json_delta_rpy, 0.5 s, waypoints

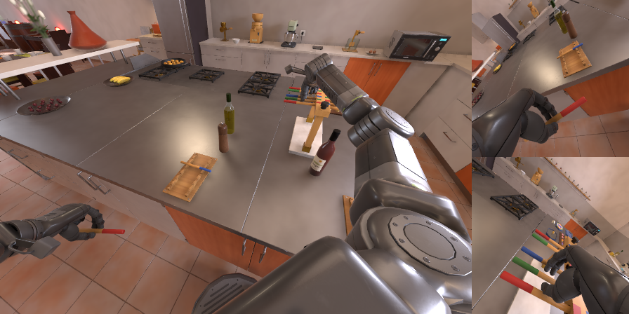R 567 -682 262, 13 -14 -98, 61 -77 19, 20, tips 15 29 125, 24 64 126, 6 64 126, -10 39 64, -22 40 57. L 402 237 141, 0 0 -100, -86 50 0, 7, tips 15 -36 124, 24 -58 125, 6 -58 125, -10 -43 55, -22 -42 51. Base. Head -28 45. Camera 63 -40 604, 62 -33 -71, -47 -88 0

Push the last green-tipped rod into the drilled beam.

{"right": {"position": {"x": 0.9, "y": 6.6, "z": 27.8}, "thumb": {"thumb_x": 0.0, "thumb_y": -0.3, "thumb_z": 0.0}, "index": {"index_x": 0.0, "index_y": 0.1, "index_z": 0.0}, "middle": {"middle_x": 0.0, "middle_y": -0.8, "middle_z": 0.1}, "ring": {"ring_x": 0.1, "ring_y": 1.0, "ring_z": 0.9}, "little": {"little_x": 0.0, "little_y": 0.0, "little_z": 1.8}}, "left": {"position": {"x": 0.1, "y": -0.2, "z": 0.1}, "grip": 0.00, "thumb": {"thumb_x": 1.0, "thumb_y": -11.2, "thumb_z": -3.4}, "index": {"index_x": -0.4, "index_y": 6.3, "index_z": -2.3}, "middle": {"middle_x": -0.6, "middle_y": 5.8, "middle_z": -2.8}, "ring": {"ring_x": -0.2, "ring_y": 0.6, "ring_z": 0.6}, "little": {"little_x": 0.4, "little_y": 0.0, "little_z": 0.0}}, "base": {"forward": -0.2, "left": -0.1, "turn_left": 0.0}, "head": {"pan": 0.1, "tilt": 0.0}}
